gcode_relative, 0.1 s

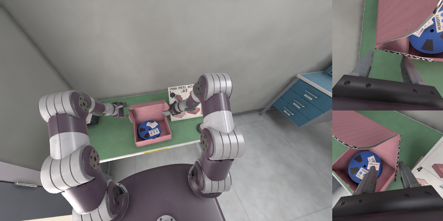R 522 -129 215, 52 50 -69, 73 -68 6, 53. L 575 144 214, 49 -46 -74, -81 6 -58, 65. Base. Head -12 50. Camera 18 -16 823, 63 -13 -77, -21 -98 0

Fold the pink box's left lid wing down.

T1 G91 G1 X-7.4 Y4.1 Z-3.7 A-0.5 B-1.4 C0.8 S52.4
T2 G91 G1 X-7.4 Y-3.2 Z-0.9 A0.7 B-0.6 C-0.5 S56.4
